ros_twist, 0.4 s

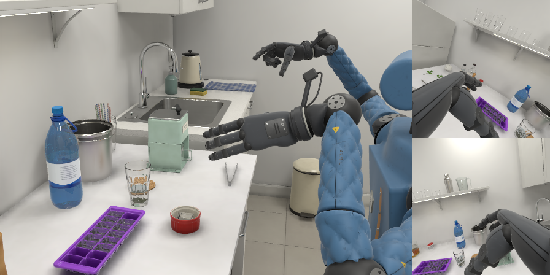R 470 -363 436, 51 65 -56, 86 -39 33, 61, tips 17 -8 123, 28 95 126, 6 44 75, -13 40 67. L 503 225 384, 61 -62 -49, -73 -69 -3, 96, tips 17 13 122, 29 -106 124, 6 -107 125, -18 -107 121. Camera 401 1043 670, 18 -93 -33, -98 -20 1

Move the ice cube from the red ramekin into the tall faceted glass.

right_twist: {linear: {x: 0.097, y: 0.154, z: -0.063}, angular: {x: -0.39, y: -0.09, z: 0.53}}
right_gripper: {position: 0.038}
right_thumb: {thumb_x: 0.000, thumb_y: 0.026, thumb_z: 0.001}
right_index: {index_x: -0.002, index_y: -0.025, index_z: -0.001}
right_middle: {middle_x: 0.000, middle_y: 0.000, middle_z: 0.000}
right_ring: {ring_x: 0.000, ring_y: 0.000, ring_z: 0.000}
left_twist: {linear: {x: 0.001, y: -0.001, z: 0.000}, angular: {x: 0.00, y: 0.00, z: 0.00}}
left_gripper: {position: 0.096}
left_thumb: {thumb_x: 0.000, thumb_y: 0.000, thumb_z: 0.000}
left_index: {index_x: 0.000, index_y: 0.000, index_z: 0.000}
left_middle: {middle_x: 0.000, middle_y: 0.000, middle_z: 0.000}
left_ring: {ring_x: 0.000, ring_y: 0.000, ring_z: 0.000}
